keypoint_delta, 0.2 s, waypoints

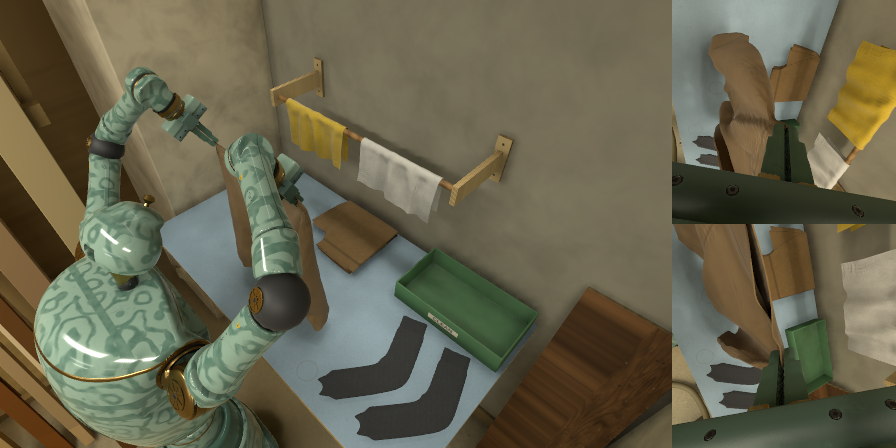R -108 617 706, 32 86 39, 62 -50 60, 4. L -356 604 945, 50 84 20, 61 -50 61, 2. Base. Camera 1158, -2 70 71, 100 2 0

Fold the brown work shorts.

R500500500497501496503497502 L500500500502497503496501497 B500500500
